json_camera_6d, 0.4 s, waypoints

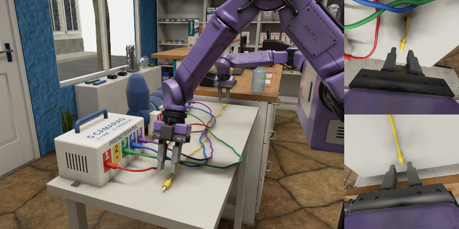R 276 -89 1443, 12 79 60, -93 -12 35, 28. L -13 144 742, -13 99 0, 93 12 -35, 28. Base. Camera 428, 0 -95 -32
{"right": {"position": [0.276, -0.089, 1.443], "rotation": [-0.346, 0.600, -0.721, -0.930, -0.118, 0.347], "gripper": 0.028}, "left": {"position": [-0.013, 0.144, 0.742], "rotation": [0.346, 0.048, 0.937, 0.929, 0.118, -0.350], "gripper": 0.028}, "base": [0.000, 0.000, 0.000]}

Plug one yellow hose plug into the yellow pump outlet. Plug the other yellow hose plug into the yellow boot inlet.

{"right": {"position": [0.276, -0.052, 1.455], "rotation": [-0.338, 0.601, -0.724, -0.933, -0.114, 0.340], "gripper": 0.028}, "left": {"position": [-0.012, 0.182, 0.753], "rotation": [0.331, 0.047, 0.942, 0.936, 0.111, -0.334], "gripper": 0.028}, "base": [0.000, 0.000, -0.001]}
